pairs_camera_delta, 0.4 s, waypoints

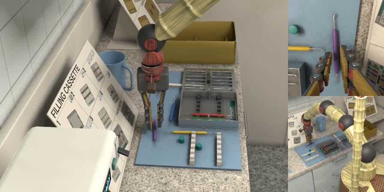R 32 77 1478, 4 85 52, -100 2 4, 17. Camera 884, -4 -85 -52

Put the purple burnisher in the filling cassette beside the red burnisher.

position x=+1 y=+18 z=+10 rotation rx=+0.0 ry=+0.0 rz=+0.1 grip=-17
